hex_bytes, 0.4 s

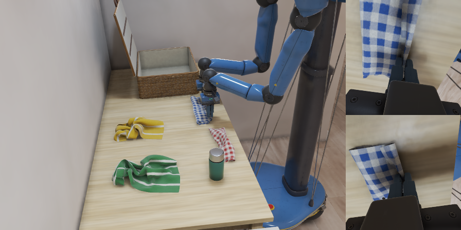R 132 898 1639, 0 100 0, 100 0 8, 7. L 145 897 1472, 0 100 0, 100 0 10, 7. Base. Camera 926, -3 52 86, 100 6 0

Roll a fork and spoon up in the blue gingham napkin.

7FC80F8327EF7FC7FFF267FC80F82D7ED7FC801F01800800800
